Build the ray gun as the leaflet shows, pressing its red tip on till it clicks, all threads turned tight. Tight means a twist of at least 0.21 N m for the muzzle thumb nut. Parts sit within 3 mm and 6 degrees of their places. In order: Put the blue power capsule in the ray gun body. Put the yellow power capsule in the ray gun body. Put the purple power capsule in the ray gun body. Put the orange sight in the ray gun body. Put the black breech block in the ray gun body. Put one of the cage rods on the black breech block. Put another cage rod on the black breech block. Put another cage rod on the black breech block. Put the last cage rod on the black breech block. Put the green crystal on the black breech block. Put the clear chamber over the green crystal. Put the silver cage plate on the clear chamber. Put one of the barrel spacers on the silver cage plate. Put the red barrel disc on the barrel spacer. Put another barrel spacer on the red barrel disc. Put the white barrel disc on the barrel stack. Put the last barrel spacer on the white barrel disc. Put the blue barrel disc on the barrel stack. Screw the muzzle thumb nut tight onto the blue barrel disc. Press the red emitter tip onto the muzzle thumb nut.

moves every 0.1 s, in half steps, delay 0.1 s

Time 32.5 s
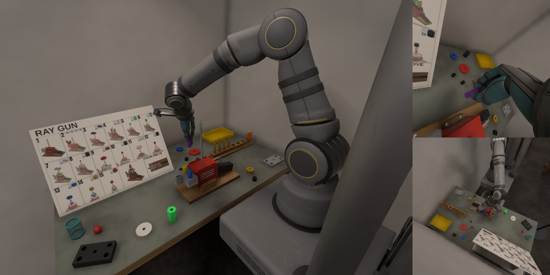C527 R480583412500600500526500597009t513527605i520548605m505549606e540500361

R478532397t499509497
R490534441
R496524474498498499500
hold
hold
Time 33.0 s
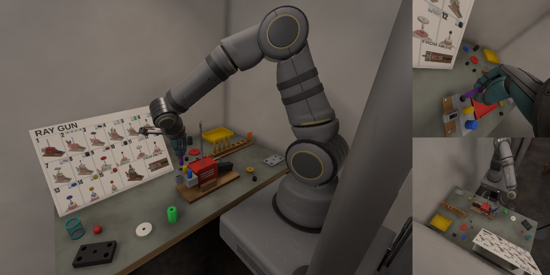C527 R475589392500600500523500597009t512527604i520548605m505549606e537500357

R502500501
hold
hold
R500504500
R500508500503500499500t501509497
R499512497m500494497
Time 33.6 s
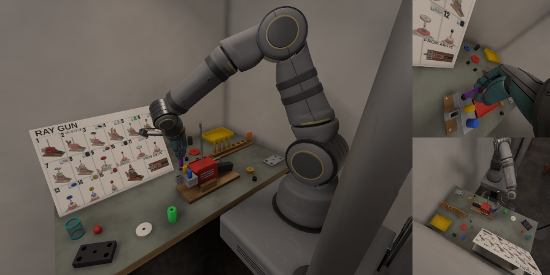C527 R475589392500600500523500597009t512527604i520548605m505549606e537500357

R499514497t501510497
R501514498503500499500i499496498
R502514501
R502514501
R502514501
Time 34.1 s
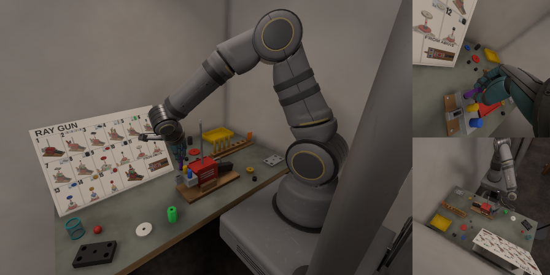C527 R475592391501600502523498597009t512527604i520548605m505549605e535501358

R500514500
R500514500
R501512503
R501512503
R501512503
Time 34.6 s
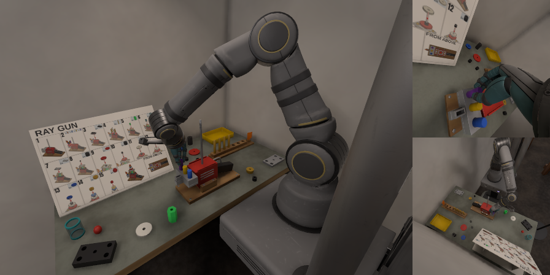C527 R475595391501600502523498597009t512527604i520548605m505549605e534502359

R502514501
R502514501
R501512503
hold
R499504502
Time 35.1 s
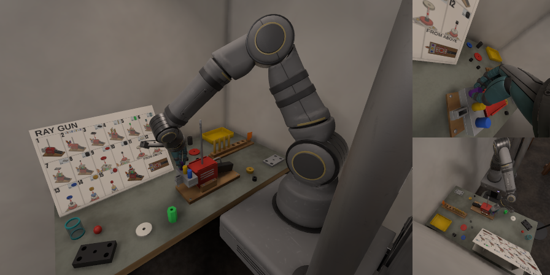C527 R475598391501600502523498597009t512527604i520548605m505549605e533503360

hold
hold
Rt500508498m500495498
R502500501t500503499i500499499m500498499
Rt500499500i500501500m500501500
R502496501t500499500
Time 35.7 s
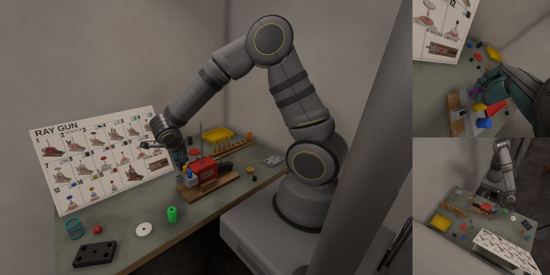C527 R475598391501600502523498597010t512526604i520548605m505549605e532503360

R502480501t500498500i500502500m500502500
R501454503t500498500i500503500m500502500
R501410503t500496500i500506500m500505500
R499370502t500494500i500508500m500507500
R502342501t500496500
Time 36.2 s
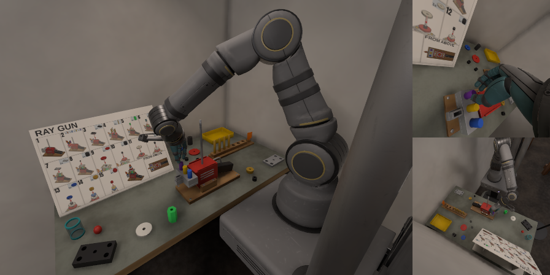C527 R475590392501600502523498597018t512523604i520553605m505553605e535501358

R500328500m500504500
R502328501
R502334501
R503362499
R502396501
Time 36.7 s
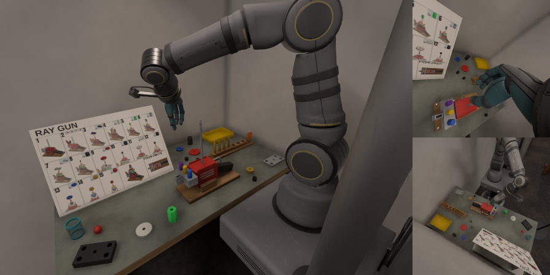C527 R475557391501600502523498597026t512520604i520558605m505559605e546496348

R502438501
hold
hold
hold
hold
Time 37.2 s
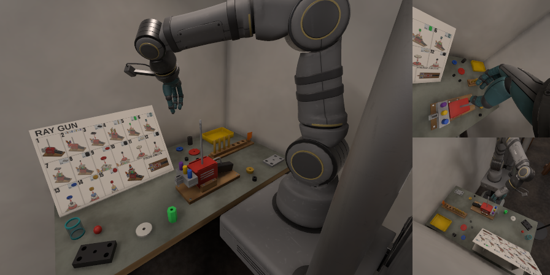C527 R475546391501600502523498597026t512520604i520558605m505559605e547495347

hold
B510500501
B524499501
B536499502
B536498501
B525499501
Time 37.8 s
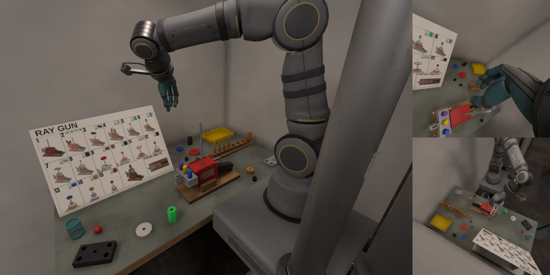C527 R469546399501600502522498597026t512520604i520558605m505559605e543495353

hold
hold
hold
hold
hold
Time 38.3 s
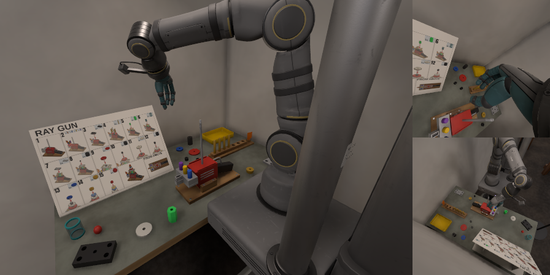C527 R467546402501600502522498597026t512520604i520558605m505559605e539495358

hold
hold
R520506519500504500500t501497500i500504501m500503500
R542514540500510500500
R572524565500518500500i500503500
R591532582500524500500t500499500
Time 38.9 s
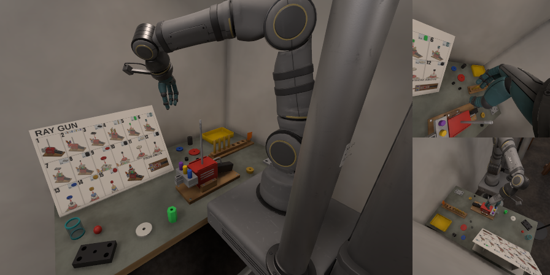C527 R470547406501600502525498597031t513518604i520561606m505561605e540495358

R609538601503528499500
R621542610503530499500
R629546616503532499500
R630546618503532499500
R632546619503532499500
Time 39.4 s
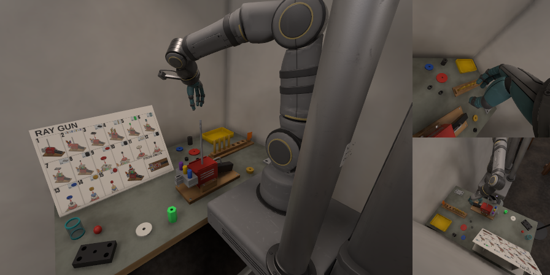C527 R492555426502600503543497590032t513517604i520562605m505562605e545494356

R630546618503532499500
R632546619503532499500
R630548618503534499500
R630548618503534499500
R630548618503532499500
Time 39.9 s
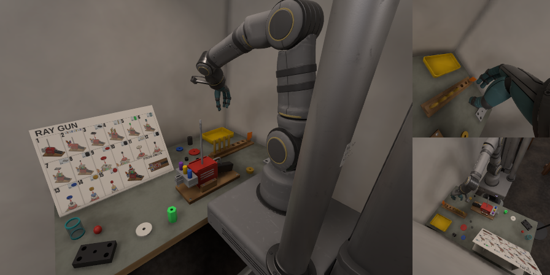C527 R518565449503600503562496578032t513517604i520562605m505562605e545495363

R630546618503532499500
R630546618503532499500
R626546617503532499500
R621546610503530499500
R594548586503522499500
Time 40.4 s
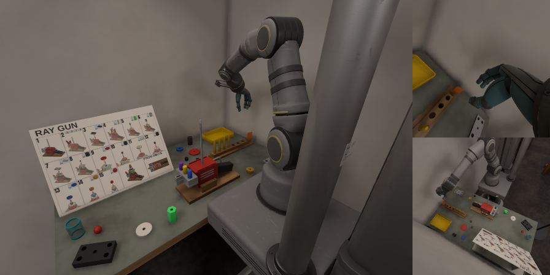C527 R544574472504600503578495562032t513517604i520562605m505562605e544500380

R563548557503516499500e509540560
R531536530
hold
hold
hold
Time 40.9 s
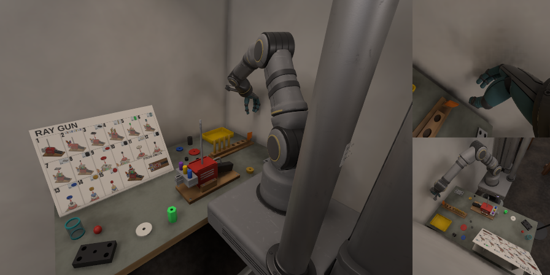C527 R554582482505600503584494555032t513517604i520562605m505562605e545508392

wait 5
R500502500
R500514500e500516500
R500532500e500534500
R500554500e499552502
R499566502e498560504
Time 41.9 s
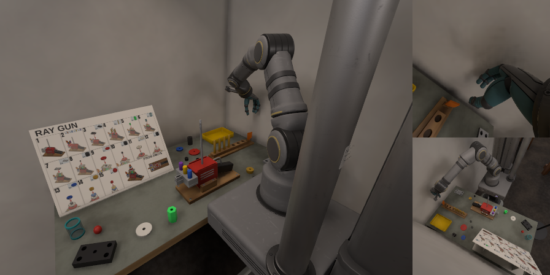C527 R554584482505600504584494555032t513517604i520562605m505562605e545510392

R499568502e498560504
R499562502e499558502
R500556500e500556500
R500554500e500556500
R500546500e501554498
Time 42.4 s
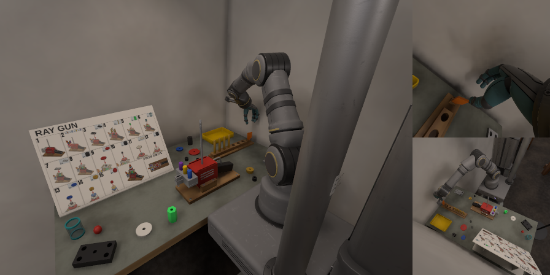C527 R554596482505600504584494555032t513517604i520562605m505562605e545521392

R500532500e502542496
hold
hold
hold
hold
